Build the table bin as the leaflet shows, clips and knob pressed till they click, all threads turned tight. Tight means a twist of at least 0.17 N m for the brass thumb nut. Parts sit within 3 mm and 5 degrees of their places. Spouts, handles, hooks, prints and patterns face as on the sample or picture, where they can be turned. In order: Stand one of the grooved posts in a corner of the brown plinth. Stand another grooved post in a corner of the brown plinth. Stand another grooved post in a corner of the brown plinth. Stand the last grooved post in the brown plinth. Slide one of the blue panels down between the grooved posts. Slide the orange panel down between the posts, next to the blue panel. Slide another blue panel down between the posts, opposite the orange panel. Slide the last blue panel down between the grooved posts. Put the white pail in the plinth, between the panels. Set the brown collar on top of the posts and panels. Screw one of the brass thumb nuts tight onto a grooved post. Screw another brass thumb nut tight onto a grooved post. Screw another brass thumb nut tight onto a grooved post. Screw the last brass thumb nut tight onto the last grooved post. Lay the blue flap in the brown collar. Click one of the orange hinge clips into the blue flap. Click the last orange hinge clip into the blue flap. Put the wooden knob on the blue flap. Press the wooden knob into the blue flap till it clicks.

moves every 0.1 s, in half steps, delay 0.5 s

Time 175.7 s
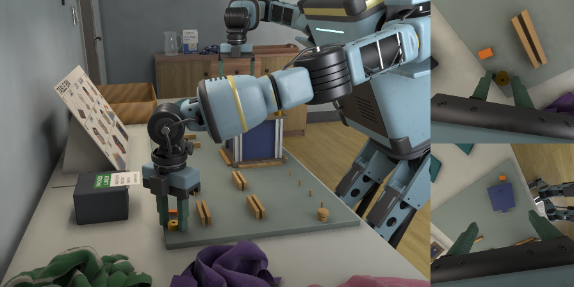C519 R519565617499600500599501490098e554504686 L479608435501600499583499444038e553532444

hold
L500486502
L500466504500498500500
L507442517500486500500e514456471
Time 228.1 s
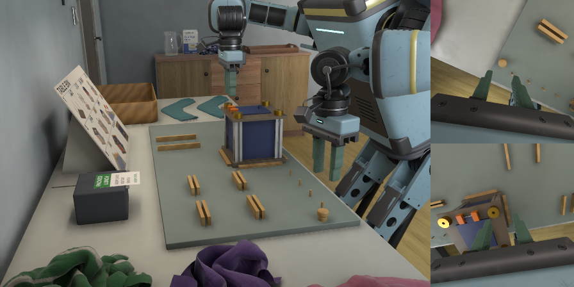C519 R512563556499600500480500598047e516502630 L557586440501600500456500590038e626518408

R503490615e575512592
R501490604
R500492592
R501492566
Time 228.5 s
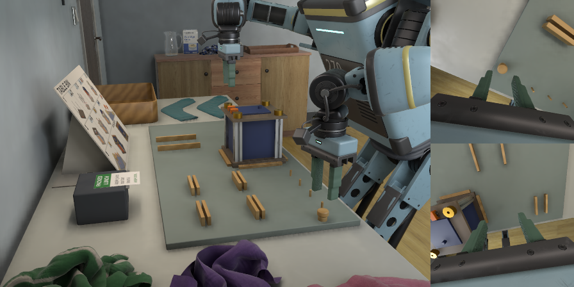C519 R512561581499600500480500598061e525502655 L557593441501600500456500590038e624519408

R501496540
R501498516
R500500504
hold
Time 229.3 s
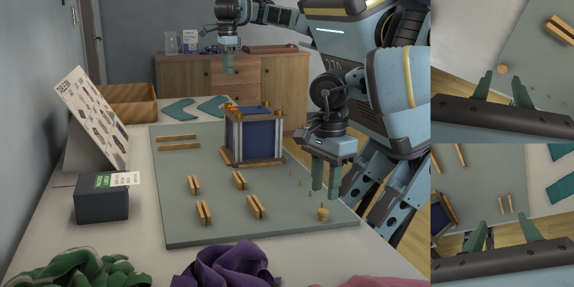C519 R512558613500600500480500598061e547507682 L557593440501600500456500590038e624519408

L500556500
L500542500
L498522500
L500508500500500502500
hold
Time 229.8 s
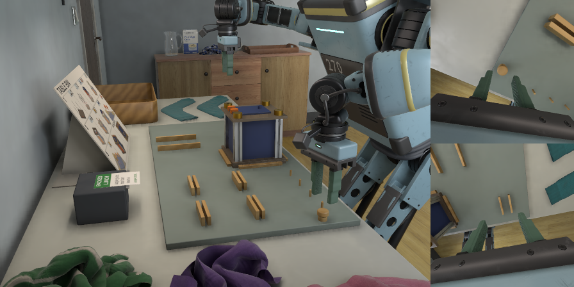C519 R512558613500600500480500598061e547507682 L557597440501600500456500590038e623519408

hold
L500500500500500500471
hold
hold
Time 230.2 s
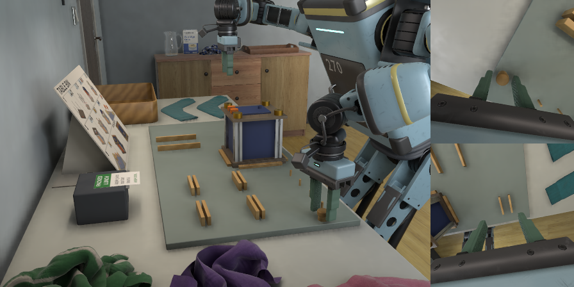C519 R512558613500600500480500598061e547507682 L557606440501600500456500590038e620520408

hold
hold
hold
L500484500
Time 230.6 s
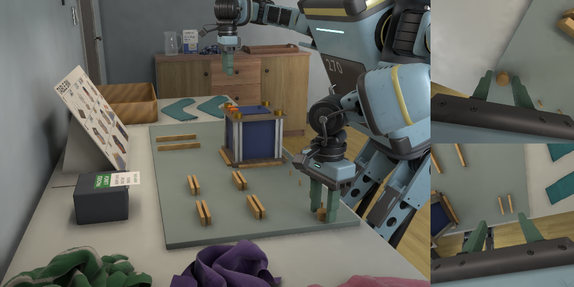C519 R512558613500600500480500598061e547507682 L557606440500600500456500590037e620520408

L500468504
L497446518
L491430535
L484432567
L478444597
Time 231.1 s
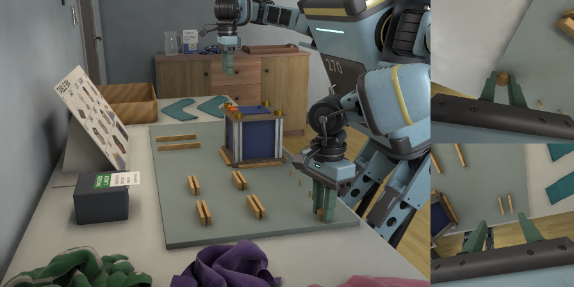C519 R512558613500600500480500598061e547507682 L557606440500600500456500590022e620520408

L475450610
L475452612
L477452610e389462533
L477452610e388456543
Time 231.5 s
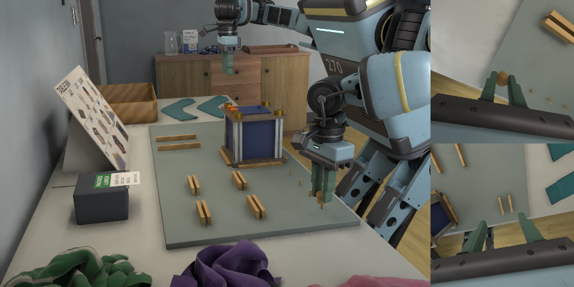C519 R512558613500600500480500598061e547507682 L556595444500600500456500590022e621518408

L475452610e389456555
L477452610e396460566
L477450610e401458576
L477452610e409460585
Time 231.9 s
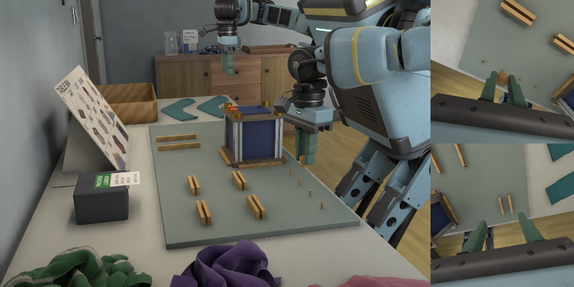C519 R511558613500600500480500598061e547507682 L551583466500600499456501590022e601513410

L475456612e416464591
L477464614e424468598
L476474616e431472605
L475486612
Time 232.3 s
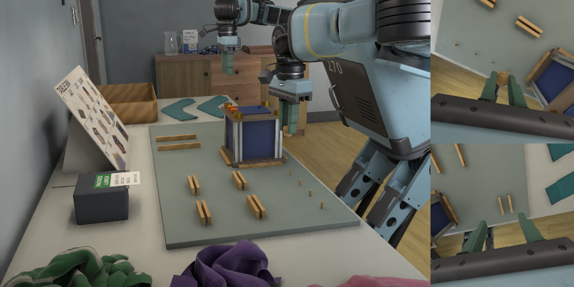C519 R511558613500600500480500598061e547507682 L545573490500600499456501590022e577503421

L480498597
L484504575
L491514541
L497522516
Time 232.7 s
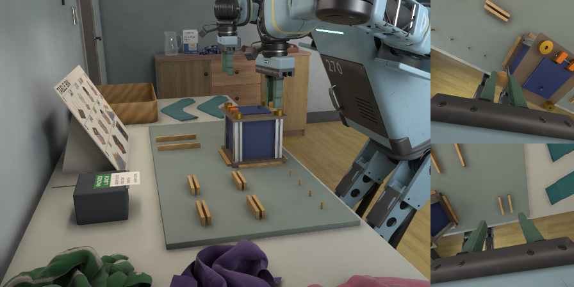C519 R512558613500600500480500598061e547508682 L540563514500600499456501590022e558495441

L500516502
hold
hold
hold
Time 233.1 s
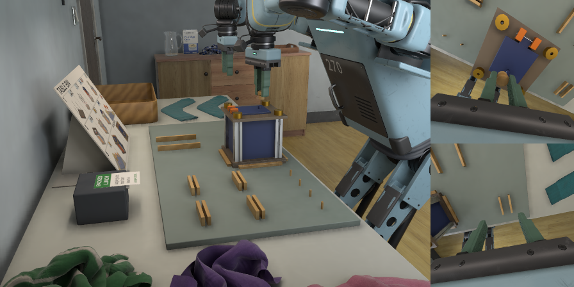C519 R511558614500600500480500598061e547507682 L535562536500600499456501590022e546493461

L498506498
L496512498
L496516498
L498516500
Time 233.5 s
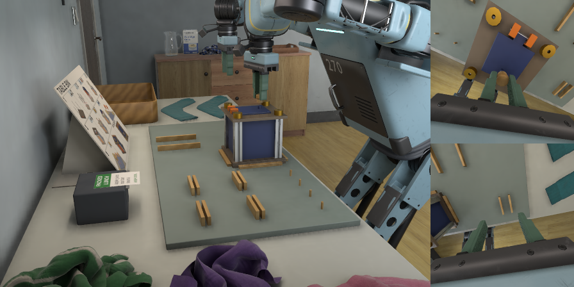C519 R512558613500600500480500598061e547507682 L534565538500600500456500590022e545495463

L500514500
L500514500
L500508500
hold
hold
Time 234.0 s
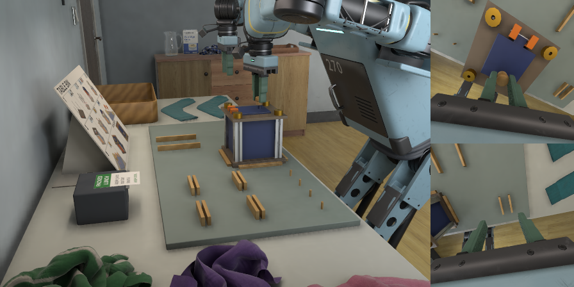C519 R512558613500600500480500598061e547507682 L534567537500600500456500590022e545496463

L500502500498500498510
L500502500498500498508
L500502500500500500500
hold
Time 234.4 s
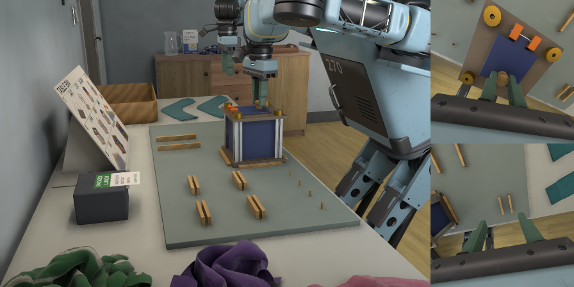C519 R512558613500600500480500598061e547507682 L534569537500600500456500590022e544497463

L500494500
L500486500
L500480500e506482498
L500478500
L500484500
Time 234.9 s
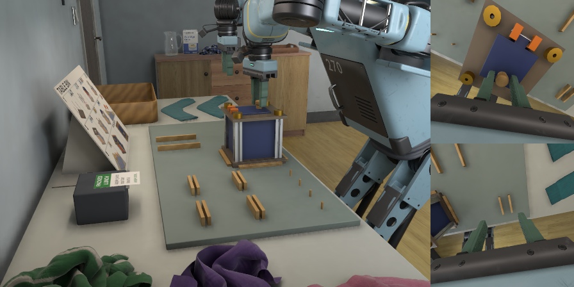C519 R512558613500600500480500598061e547507682 L534570537500600499456501590030e544498463

L500492500
hold
L500500500500500500477
hold
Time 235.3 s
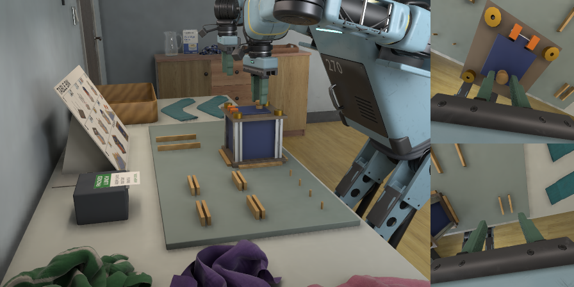C519 R512558613500600500480500598061e547508682 L534567537500600499456501590030e545496463

hold
hold
hold
hold
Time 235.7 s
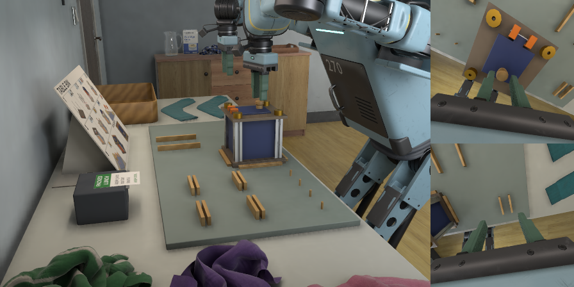C519 R512558613500600500480500598061e547508682 L534565537500600499456501590030e545494463

hold
L500506500
L500512500
hold
L500504500
hold
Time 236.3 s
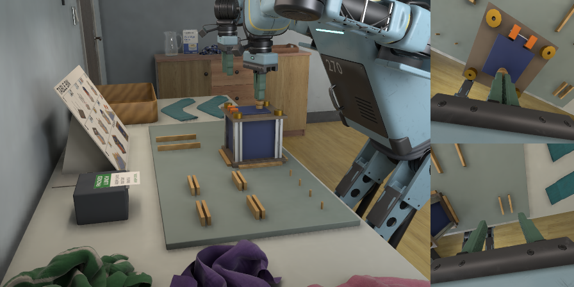C519 R512558613500600500480500598061e547508682 L534565537500600499456501590003e545494463

hold
L500510498
L500518498
L500524498
L500530498
hold
